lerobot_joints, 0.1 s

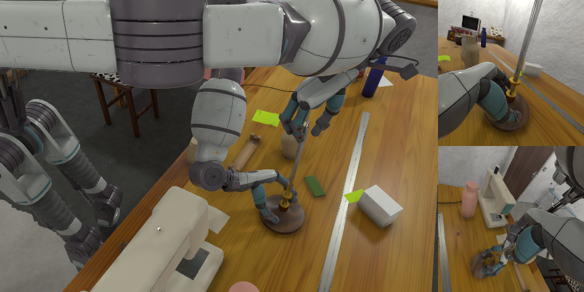R joints 110 5 -110 53 118 -115 -163, 742 -7 1118, 0 1 -100, -87 -49 0, 23, tips 21 36 153, 30 79 154, 5 80 155. L joints 90 12 -130 92 16 -86 -172, 734 -5 818, 68 -26 -69, -48 -86 -15, 64, tips 22 -16 153, 30 -100 155, 6 -100 155. Torso joints 544. Base. Camera 657 -584 1602, -14 70 -70, 97 23 3
{"right_j1.pos": 110.1, "right_j2.pos": 4.8, "right_j3.pos": -109.7, "right_j4.pos": 52.8, "right_j5.pos": 118.5, "right_j6.pos": -115.1, "right_j7.pos": -163.2, "right_grip.pos": 19, "right_thumb_x.pos": 20.9, "right_thumb_y.pos": 36.3, "right_thumb_z.pos": 153.2, "right_index_x.pos": 29.8, "right_index_y.pos": 79.1, "right_index_z.pos": 154.5, "right_middle_x.pos": 5.3, "right_middle_y.pos": 79.9, "right_middle_z.pos": 154.8, "left_j1.pos": 90.4, "left_j2.pos": 12.4, "left_j3.pos": -129.9, "left_j4.pos": 91.5, "left_j5.pos": 16.3, "left_j6.pos": -86.1, "left_j7.pos": -171.8, "left_grip.pos": 54, "left_thumb_x.pos": 21.8, "left_thumb_y.pos": -15.6, "left_thumb_z.pos": 153.2, "left_index_x.pos": 30.1, "left_index_y.pos": -99.7, "left_index_z.pos": 155.0, "left_middle_x.pos": 5.6, "left_middle_y.pos": -100.3, "left_middle_z.pos": 154.6, "t1.pos": 543.9, "forward.pos": 0.0, "left.pos": 0.0, "turn_left.pos": 0.0}

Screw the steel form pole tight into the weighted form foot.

{"right_j1.pos": 110.2, "right_j2.pos": 4.7, "right_j3.pos": -109.8, "right_j4.pos": 52.7, "right_j5.pos": 118.1, "right_j6.pos": -115.4, "right_j7.pos": -163.6, "right_grip.pos": 19, "right_thumb_x.pos": 20.9, "right_thumb_y.pos": 36.4, "right_thumb_z.pos": 153.2, "right_index_x.pos": 30.1, "right_index_y.pos": 79.1, "right_index_z.pos": 154.3, "right_middle_x.pos": 5.3, "right_middle_y.pos": 80.0, "right_middle_z.pos": 154.2, "left_j1.pos": 90.1, "left_j2.pos": 12.1, "left_j3.pos": -130.1, "left_j4.pos": 91.0, "left_j5.pos": 16.3, "left_j6.pos": -86.1, "left_j7.pos": -172.0, "left_grip.pos": 59, "left_thumb_x.pos": 14.0, "left_thumb_y.pos": -9.6, "left_thumb_z.pos": 152.8, "left_index_x.pos": 30.0, "left_index_y.pos": -100.0, "left_index_z.pos": 155.0, "left_middle_x.pos": 5.6, "left_middle_y.pos": -100.1, "left_middle_z.pos": 153.7, "t1.pos": 543.3, "forward.pos": -0.1, "left.pos": 0.0, "turn_left.pos": 0.0}
